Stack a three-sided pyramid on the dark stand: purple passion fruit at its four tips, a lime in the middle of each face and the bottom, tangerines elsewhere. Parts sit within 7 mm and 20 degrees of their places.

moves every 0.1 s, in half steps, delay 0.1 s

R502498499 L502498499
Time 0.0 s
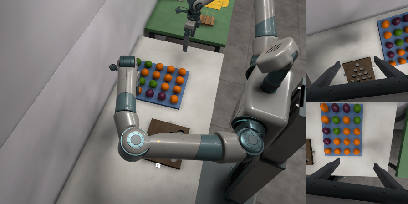C554 R554749539500600500539500592128e633654557 L475753433500600500539500592128e486698350

hold
R503498500
R507496505501502502500
R511494509501504502500
R514492517501506502500
R518492521500508503500
R520490527500510503500
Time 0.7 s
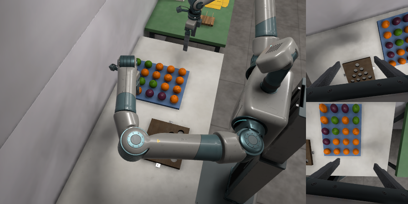C554 R555748540499600500541500591128e635654557 L475753434500600500539500592128e486698350

R525490533500512503500e535506505
R529490538501512504500e539506503
R533490540501514504500
R538490542501514504500
R542494543498516504500
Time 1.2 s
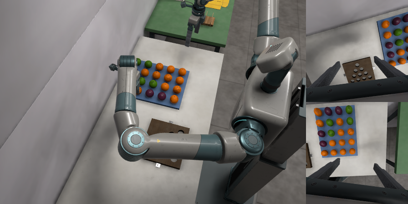C554 R559747547497600500548502588128e643657559 L475753434500600500539500592128e486698350

R544496546498518504500e557526509
R547500547497518505500e559528508
R549502543497518505500
R549506540495518507500 L502498496
R551512539494518505500
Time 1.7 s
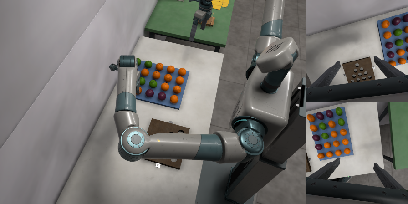C554 R567746556493600499557505582128e657663561 L475753434500600500539500592128e486698350

R549518537494518505500
R547524531491518505500
R542530525491516505500
R539534519488514505500
R533540514488512505500e538574515
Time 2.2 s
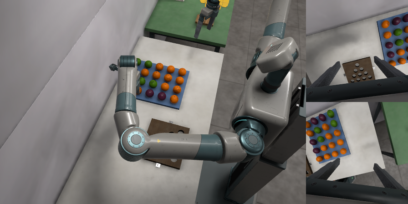C554 R577751565488599494567513573128e671676564 L476753434500600500539500592128e486698350

R526544507487510506500e533584517
R518548500485508504500e524588519
R510550494485506504500e512594521
R501552486486504502500e501594523
R492554481487502503500e495598522
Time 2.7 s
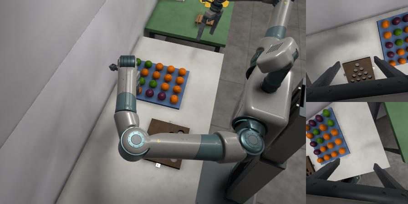C554 R582760567483597485571523566128e678692567 L476753434500600500539500592128e486698350

R484554474487498503500e485598523
R475552467487496503500e474602525
R465548461488494502500e461600525
R458544457490490501500e448596525
R451540455490488501500e438588526
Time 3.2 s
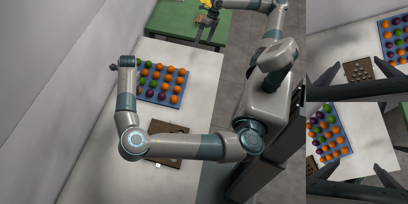C554 R579771562481595475570531564128e676710571 L476753434500600500539500592128e486698350

R448534450492486499500e430580522
R444528448493484501500e420568520
R439522446497482500500e416558518
R437518446500482500500e412546516
R437512446502480499500e408536515
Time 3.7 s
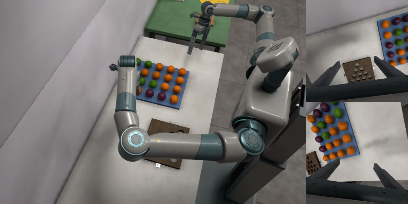C554 R568778553484593468564534569128e663725575 L476753434500600500539500592128e486698350

R438506448504480499500e405528512
R441500448506480498500e403520508
R442496449509480498500e404506507
R443492451509480498500e402498504
R446488457512480498500e402490501
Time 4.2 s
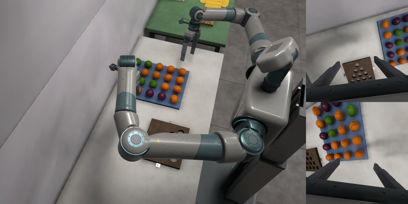C554 R555780542490594469554531578128e644731577 L475753434500600500539500592128e486698350

R448484460512480498500e405484499
R452484465514482498500e411480496
R456482466516482497500e415472495
R460478471517484499500e421468493
R463478474517486499500e424466490
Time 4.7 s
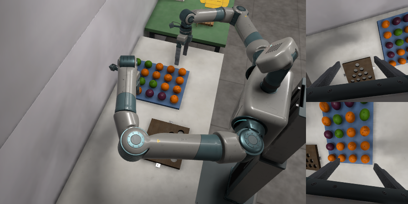C554 R544778535496597476543523587128e627727577 L475753434500600500539500592128e486698350

R468476477517486499500e431466490
R470478480517488499500e440464490
R473478483516488500500e443466488
R476478486516490500500e447468487
R480478488514492498500e454468489 Le498500504
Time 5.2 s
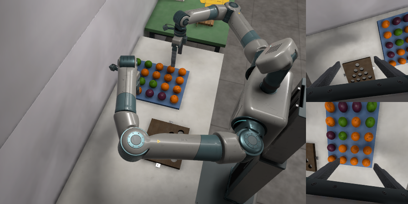C554 R537774531499599488535512593128e614720576 L475753433500600500539500592128e486698350

R484480490513494500500e458472488
R486482493513494500500e464472488
R488484495510494499500e471476490
R491486495508496501500e478480492
R493488495506498500500
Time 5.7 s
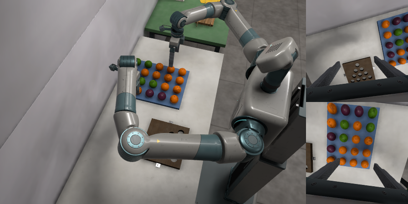C554 R533770529500600497530503595128e606714574 L475753433500600500539500592128e486698350

R495492497506498500500
hold
hold
hold
hold
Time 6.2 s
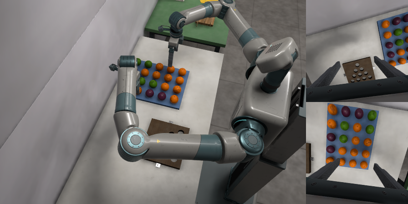C554 R532769529500600500528500596128e604712573 L475753433500600500539500592128e486698350

hold
R503496497
R505496496
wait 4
R484516487500500500460 L497498459500494500500
R467536476500500500460 L493498420500490500500
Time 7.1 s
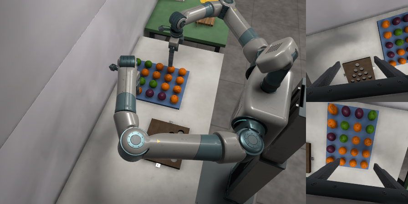C554 R532769529500600500528500596128e604712573 L475753433500600500539500592128e486698350

R445560463500500500460 L489498384500486500500
R430574454500500500475 L487500373500484500500
R423584452 L487500370500484500500e527512389
R422588451 L489498371500482500500e532508392
R421588449 L490498373500482500500e538508393
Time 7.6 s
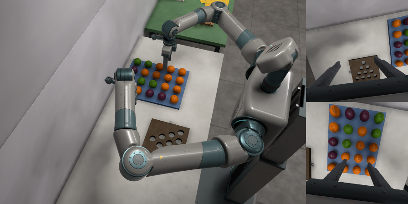C554 R522780522501600500528500596067e593717568 L473753414500600500531500595128e489700331

R421584449e418538452 L490498373500482500500
R427574454e426536452 L490498373499484498500
R437560462 L488498374499484498500
R458538475 L490498376499484498500
L490498376500484500500
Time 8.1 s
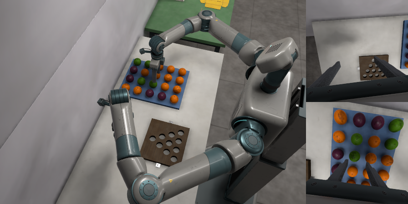C554 R506797513501600500528500596067e577725559 L470753388500600500519500598128e498702309

L490498376498484501500
L490496376498484501500
R503498500 L490498376498482501500
L490498376499482498500
L490498376499482498500
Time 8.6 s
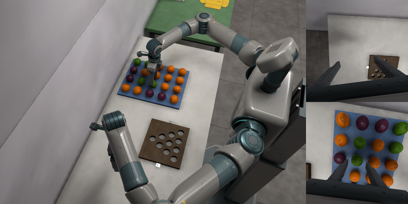C554 R503799511500600500528500596067e575727557 L468753363500600500508500600128e510706291

L490498383499484498500
L495498416
L498498454498494501500
hold
hold
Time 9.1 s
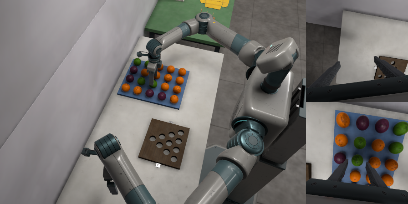C554 R503799511500600500528500596067e575727557 L466753342501600501498499600128e520709281

hold
hold
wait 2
L506494500
R503498503
hold
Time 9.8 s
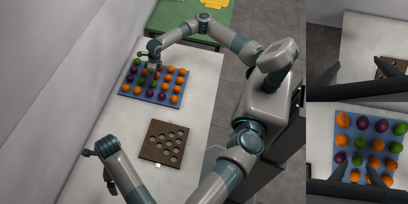C554 R503799511500600500528500596067e575727557 L465753341500600500497500600128e520709280

L504496502
hold
hold
R504534502
R504564502500500500497
R506578500
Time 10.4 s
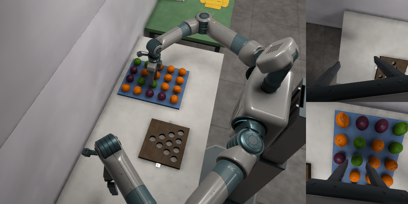C554 R503800511500600500528500596067e575727558 L466753342500600500497500600128e520709280

R501562502500500500497
R501536502
hold
hold
R503498500500500500497
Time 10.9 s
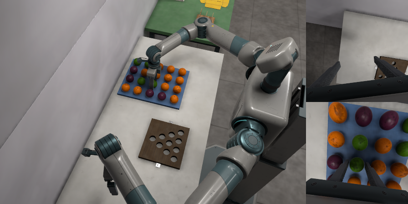C554 R503812511501600500528500596061e575733557 L466753342500600500497500600128e520709280

hold
R503498500500500500497
hold
R503498500500500500497
hold
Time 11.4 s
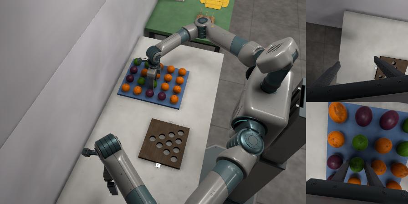C554 R503812511501600500528500596055e575734556 L466753342500600500497500600128e520709280

hold
R501498502498500501497
hold
hold
hold
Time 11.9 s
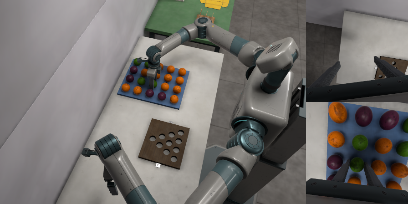C554 R503812511500600500528500596052e575734557 L466753342500600500497500600128e520709280

R505468493
R507438484500498500500
R513414453501492502500e482452494
R520410421501482502500 Le498496501
R528426387500470500500
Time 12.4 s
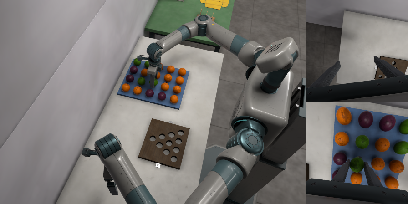C554 R504805509500600500527500596052e574730557 L466753342500600500497500600128e520709280

R531446369500460500500 L503498500
R536470360500456497500
R535482355500454500500
R535490355500454500500
R537496354500452500500
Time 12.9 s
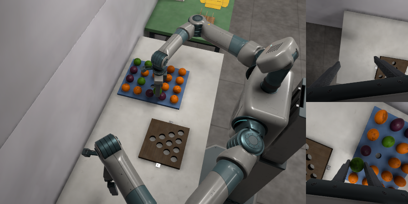C554 R510794480500600500499500600052e564724549 L466753341500600500497500600128e520709280

R537502354499452498500
R537508354499452498500
R534510354499454498500e428512399
R536512353498454501500e431510393
R537514354498454501500e436512389
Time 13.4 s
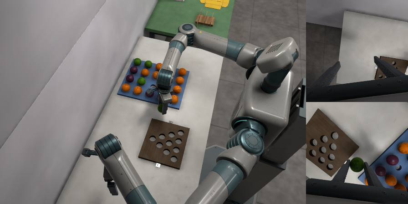C554 R517795451500600501466499594052e549726532 L466753342500600500497500600128e520709280

R537516354498454501500e441514383
R535520355500454500500e444514374
R534522360500454500500
R531526375500462500500
R526528400498474501500
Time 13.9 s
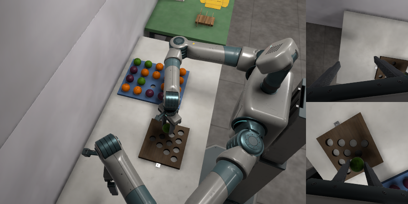C554 R524799421500600501438499578052e537728507 L466753342500600500497500600128e520709281

R518522438
R511512470
hold
hold
hold
